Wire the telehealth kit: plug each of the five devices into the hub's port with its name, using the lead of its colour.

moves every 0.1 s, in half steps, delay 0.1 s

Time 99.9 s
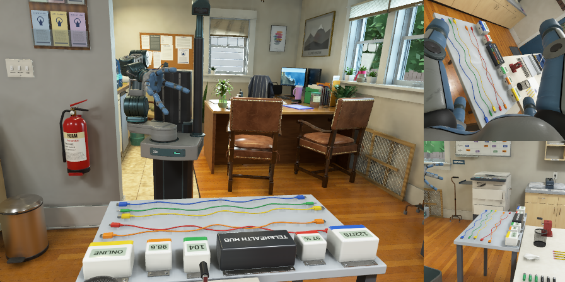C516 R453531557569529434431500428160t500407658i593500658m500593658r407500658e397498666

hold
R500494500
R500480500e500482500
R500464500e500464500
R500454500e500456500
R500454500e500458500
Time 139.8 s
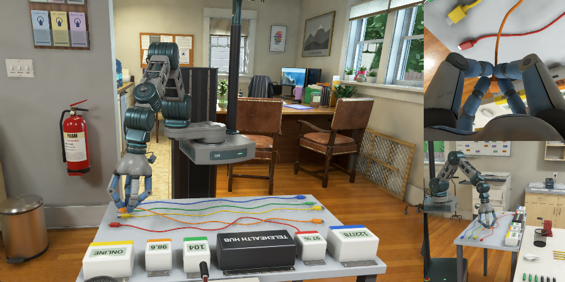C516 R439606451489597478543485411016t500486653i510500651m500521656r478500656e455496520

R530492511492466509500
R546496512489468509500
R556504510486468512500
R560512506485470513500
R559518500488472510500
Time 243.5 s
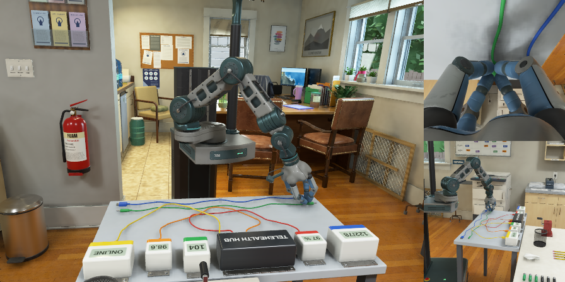C516 R589622503543590506554469579007t500487658i513500658m500513658r487500658e519507519

R530506503
R543500507500498503500e526514505
R547500508499498507500
R551500509498500511500
R553502508496500516500t500500499
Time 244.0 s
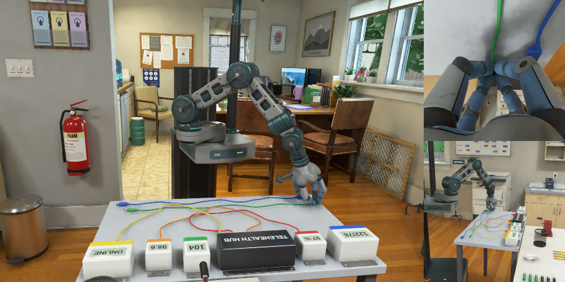C516 R600623505539592506555472579007t500487658i513500658m500513658r487500658e528511519

R548500506496500516500
R540502504499500513500
R530502503499500510500
R521504503498500509500
R519506503498500509500
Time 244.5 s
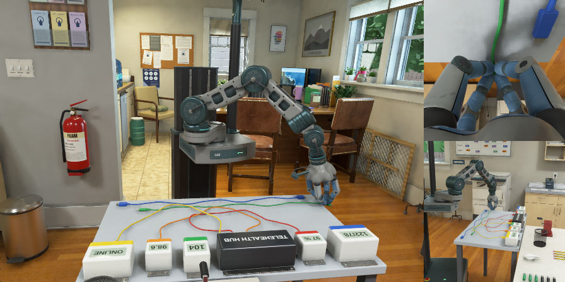C516 R609623506528596504557480580007t500487657i513500657m500513658r487500658e539514520

R517506502499500507500t500493501i507500500m500506500r494500500
R511502500499500507500t500485501i515500500m500513500r487500500
R503500500499500507500t500488500i512500500
R503498500498500509500
R501498499498502511500t500496501i504500501
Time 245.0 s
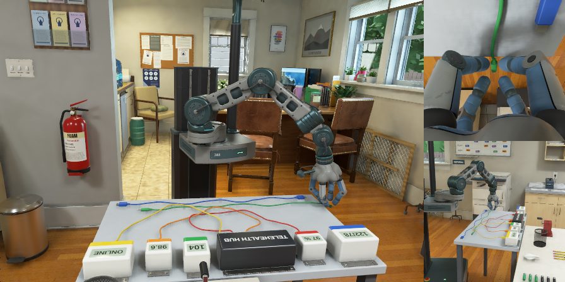C516 R612624506522598503558485580029t500476657i523500657m500524658r476500658e544515520

R507500501499500513500t500496501i504500501r499500500
R510500501499500513500
R510500501499500510500i501500500
R510498501499500507500t500500501i499500500
Rt500502500
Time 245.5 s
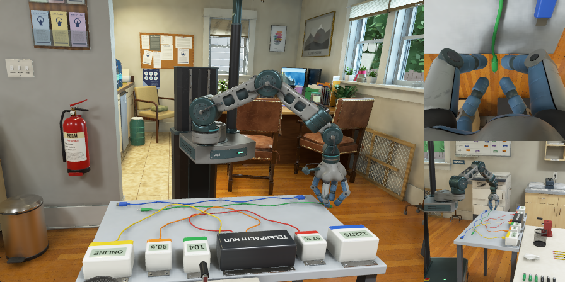C516 R614624507511599502560492580035t500472658i527500658m500526658r474500658e549517521

R503500500
hold
hold
R500504500500500494500t500501500
R499508501500502489500
R497508500501502487500
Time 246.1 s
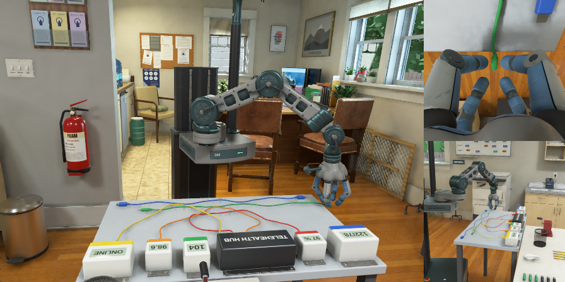C516 R614624507512599502560492580033t500474658i526500658m500526658r474500658e550517521

R497508500502500486500
R497508500502500486500
R496508502502502489500t500505500i495500500m500494500r505500500
R494504500
R494504500t500505500i495500500m500494500r505500500
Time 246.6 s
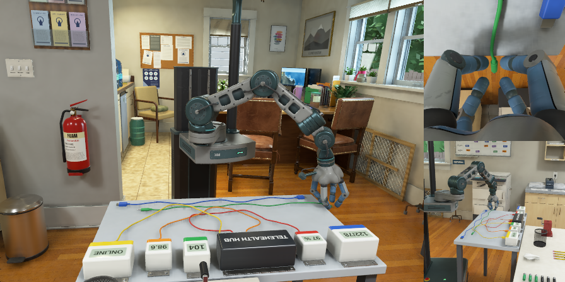C516 R614626507524597503559483579030t500476658i525500658m500525658r475500658e546517520

R496502499t500505500i495500500m500494500r506500500
Rt500504500i495500500r506500500
Rt500503498i495500497m500494497r506500497
Rt500506496i490500494m500491494r509500494
Rt500503498i495500497m500497498r502500498
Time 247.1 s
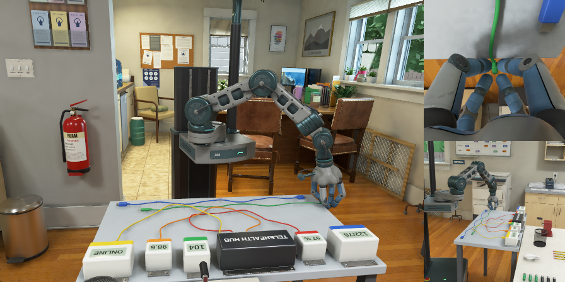C516 R613627507524597503559483579014t500482657i519500657m500515656r485500656e545517520

R500498500m500499499r500500499
R503486500i495500498
R501474501
R494466500t500503498
R487464499e473482505
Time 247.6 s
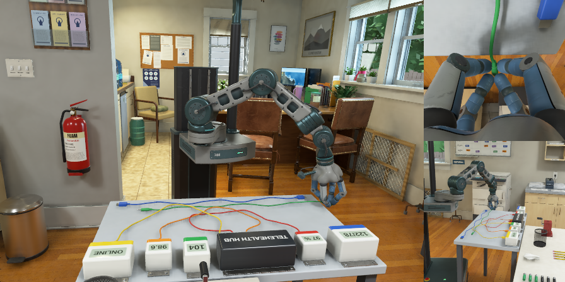C516 R613623507524597503559483579011t500482657i518500657m500512654r486500654e543514521

R484464496
R481468497
R490480499
hold
hold
